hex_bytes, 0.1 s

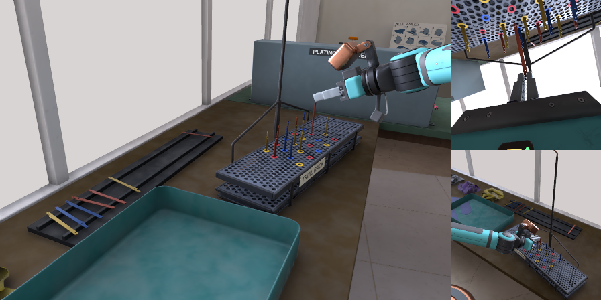R 251 232 908, -72 42 55, -61 -2 -79, 5. Base. Camera 438, 1 39 92, 100 -2 0

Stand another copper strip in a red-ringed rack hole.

8227FD80D800800800F17800800800
